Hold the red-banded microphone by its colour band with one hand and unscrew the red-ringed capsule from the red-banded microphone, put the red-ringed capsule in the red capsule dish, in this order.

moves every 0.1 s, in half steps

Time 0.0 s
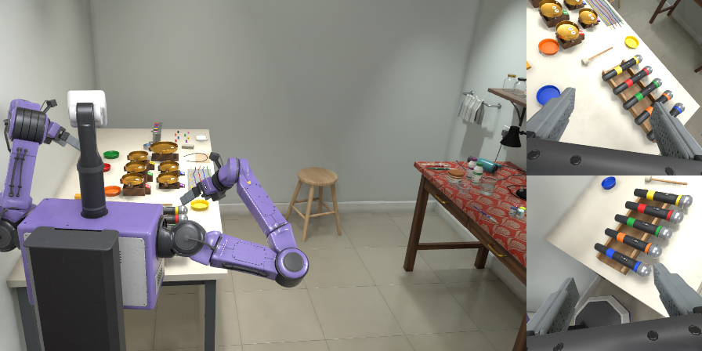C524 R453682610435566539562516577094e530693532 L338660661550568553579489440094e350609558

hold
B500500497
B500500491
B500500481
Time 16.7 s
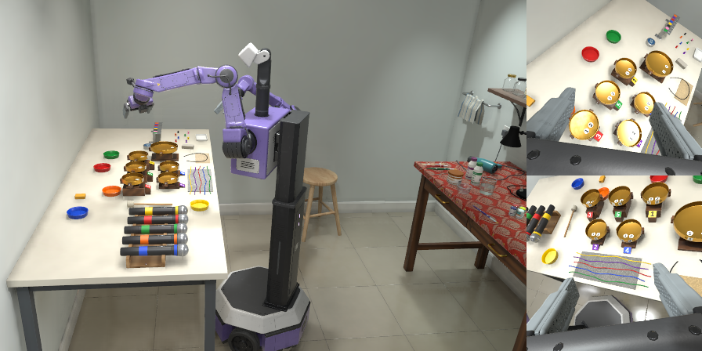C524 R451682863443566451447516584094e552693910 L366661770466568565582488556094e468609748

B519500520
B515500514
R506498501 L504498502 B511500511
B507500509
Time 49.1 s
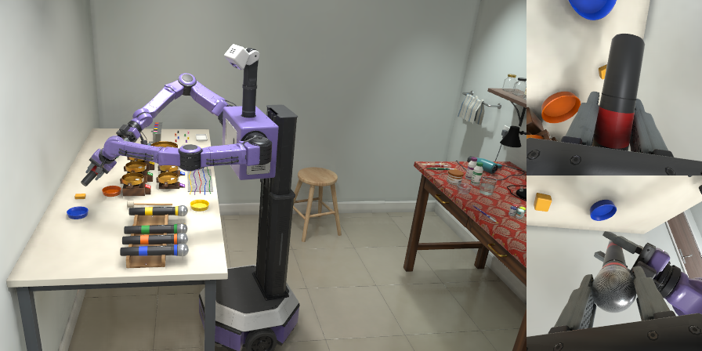C524 R344700756457548424585494448047e409647866 L326722735443575533422438506038e439679694

R502500499528470546500
hold
hold
hold
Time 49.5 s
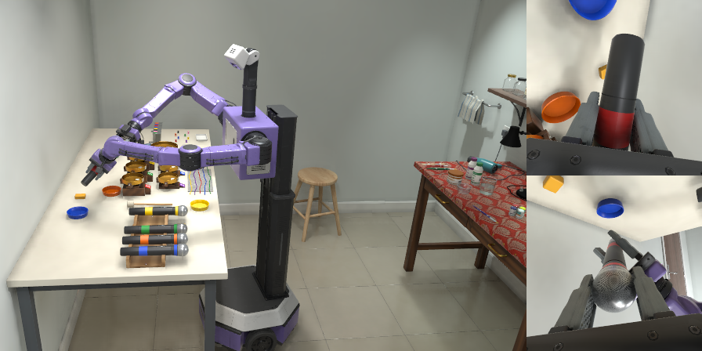C524 R344700756457548424589510456047e409647866 L326722735443575533422438506038e439679694

hold
R502500499500500500500
hold
hold
hold
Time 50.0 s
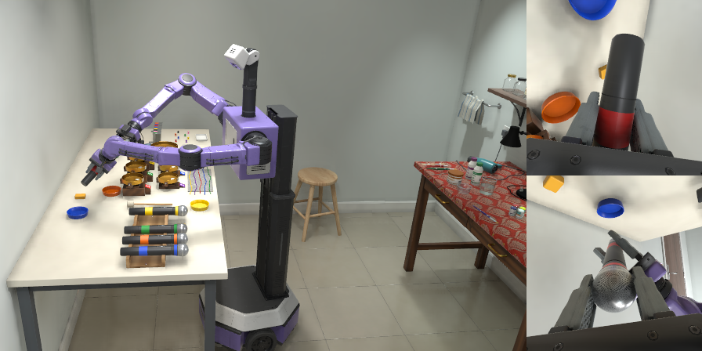C524 R344700756457548424589510456047e409647866 L326722735442575533422438506038e439679694

R502500499490512481512
R502500499477526458500
R502500499461544430500
R502500499450556411500 L502496499502500499500
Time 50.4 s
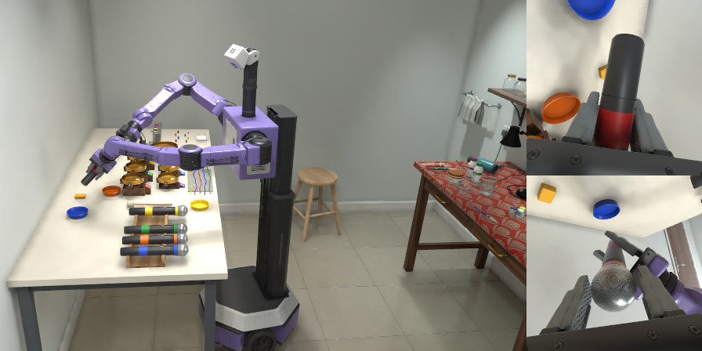C524 R344700756457548424584491447059e409647866 L326722735442575532422437507038e439679694

R502498499441566397500 L502496499
R502498499437570391500e500498500
R503498501436572389500
R503500501435572387500 L502498499502500499500
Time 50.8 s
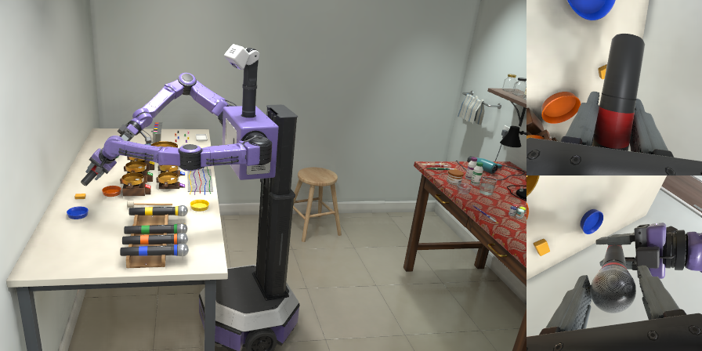C524 R344700756457548424541435436059e409646866 L326722735442575533422437507038e439679694

R501500502435572387500e500498500
R500500500435572387500
R500500500436570389500e502494496
R502498499436570389500
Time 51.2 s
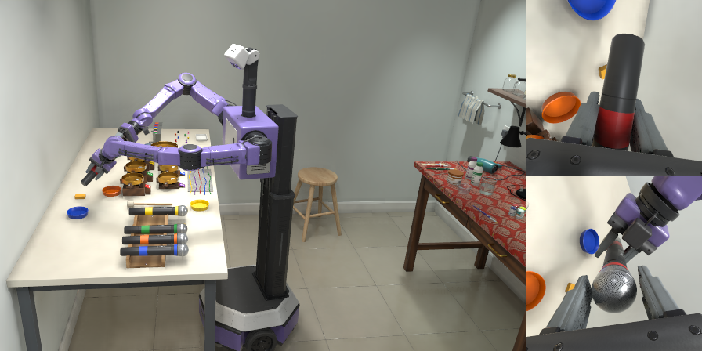C524 R344701756457548424472413461059e409646866 L326722735443575533422438506038e438679694

R503498501435572387500
R503498501437572386500
R501500502437572386500
R500498500435572387500
